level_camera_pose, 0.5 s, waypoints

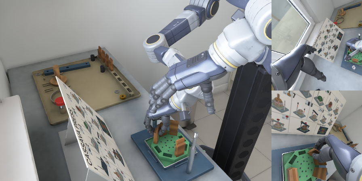R 72 625 612, -1 100 1, -97 -1 25, 13, tips 16 33 125, 24 62 125, 7 61 126, -10 43 56, -22 42 51. L 100 333 403, 0 100 0, 97 0 -22, 96, tips 15 12 123, 21 -106 124, 4 -106 125, -13 -107 122, -28 -104 102. Base. Camera 725, 0 59 81, 100 1 0
R518656403499600501403499525013t500500500i500500500m500500500r500500500l500500500 L525583351500600500597500478096t500500500i500500500m500500500r500500500l500500500 B500500500

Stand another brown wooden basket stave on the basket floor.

R517650404499600501403499524022t500494499i500503500m500506499r500498505l500498505
